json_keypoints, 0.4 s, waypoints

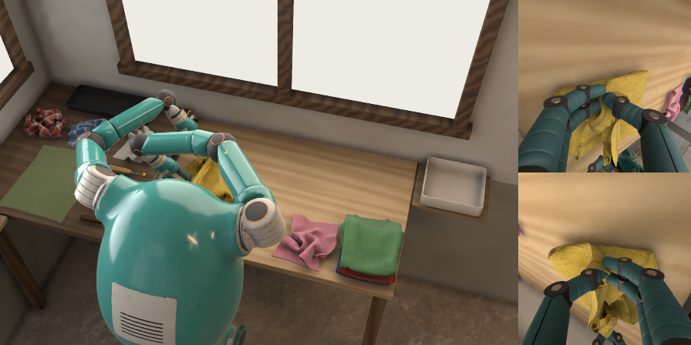R 365 135 824, 13 -51 -85, -4 86 -52, 0, tips 0 -4 142, 12 5 144, -12 6 145. L 536 136 826, -8 -55 -83, -5 -83 56, 0, tips 0 5 142, 12 -7 145, -12 -8 145. Base. Camera -823 -537 2407, 63 21 -75, 30 -95 -2
{"right": {"points": [349.9, 195.5, 926.2, 365.7, 126.1, 829.1, 364.8, 143.2, 818.7], "thumb": [0.0, -4.3, 142.3], "index": [11.5, 4.7, 143.9], "middle": [-11.5, 5.8, 145.2]}, "left": {"points": [545.4, 201.7, 926.1, 535.3, 127.3, 832.0, 536.3, 143.9, 820.9], "thumb": [0.0, 5.4, 142.0], "index": [11.5, -6.8, 144.5], "middle": [-11.5, -7.5, 144.7]}, "base": [0.0, 0.0, 0.000]}

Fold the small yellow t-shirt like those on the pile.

{"right": {"points": [350.4, 207.4, 917.4, 367.9, 142.1, 817.7, 367.5, 159.7, 808.2], "thumb": [0.0, 10.0, 134.0], "index": [11.5, -6.6, 138.5], "middle": [-11.5, -8.3, 137.8]}, "left": {"points": [544.6, 224.1, 911.4, 535.2, 144.4, 821.6, 535.9, 160.4, 809.6], "thumb": [0.0, -9.3, 133.9], "index": [11.5, 5.7, 138.4], "middle": [-11.5, 5.0, 139.0]}, "base": [0.2, 0.1, 0.000]}
